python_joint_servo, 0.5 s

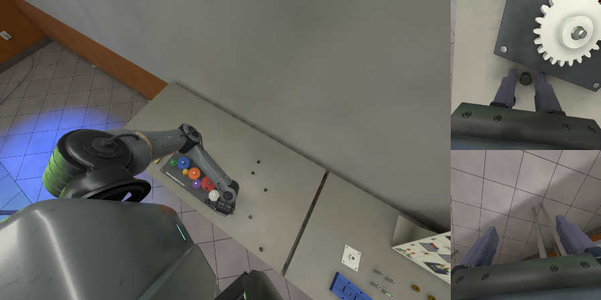R joints -37 90 -57 119 5 -28 88, 20 -441 95, 0 0 -100, 0 100 0, 94. L joints 33 22 -98 94 -56 -53 89, 197 57 14, 0 0 -100, 85 52 0, 32. Torso joints 623. Base. Head 54 69. Camera 193 45 930, 21 29 -93, 81 -59 0
right.servo_j([-0.645, 1.576, -1.001, 2.073, 0.085, -0.497, 1.533])
right.gripper.move(0.094)
left.servo_j([0.580, 0.389, -1.703, 1.633, -0.973, -0.922, 1.553])
left.gripper.move(0.032)
torso.move(0.623)
base.move(0.000, 0.000, 0.000)
head.move(0.944, 1.201)

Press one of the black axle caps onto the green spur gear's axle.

left.servo_j([0.579, 0.389, -1.703, 1.632, -0.971, -0.921, 1.552])
left.gripper.move(0.000)
head.move(0.941, 1.201)
